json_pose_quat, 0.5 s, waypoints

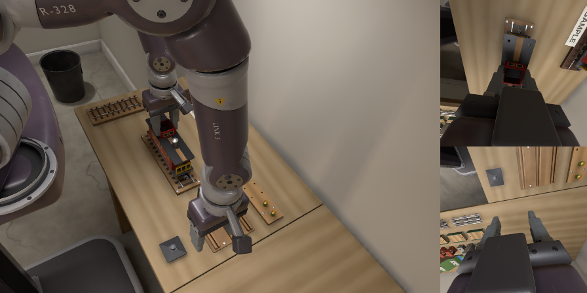R 328 -332 971, 0 0 -100, 100 -1 0, 61. L 400 18 918, 1 0 -100, 100 -2 1, 41. Base. Camera 128 -558 1563, 42 52 -75, 84 -54 10
{"right": {"position": [0.328, -0.332, 0.971], "rotation": [0.003, -0.709, -0.705, 0.001], "gripper": 0.061}, "left": {"position": [0.400, 0.018, 0.918], "rotation": [0.002, 0.713, 0.701, 0.002], "gripper": 0.041}, "base": [0.000, 0.000, 0.000]}

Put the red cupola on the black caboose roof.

{"right": {"rotation": [0.002, -0.709, -0.705, 0.001]}, "left": {"position": [0.400, 0.019, 0.915], "gripper": 0.031}}
